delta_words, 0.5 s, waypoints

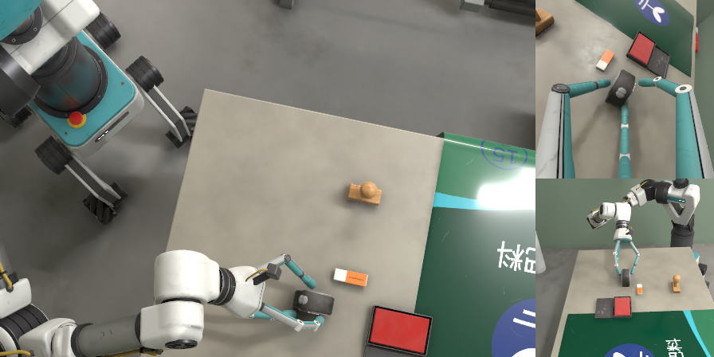R 79 1244 -11, 69 70 -15, -21 0 -98, 61, tips 0 -37 199, 32 18 199, -31 18 199. Camera 1292, 1 98 17, 100 -1 0

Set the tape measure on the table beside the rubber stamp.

R right 3 down 3 near 1 tipaway 0 close 17t500501501i487493501m512493501
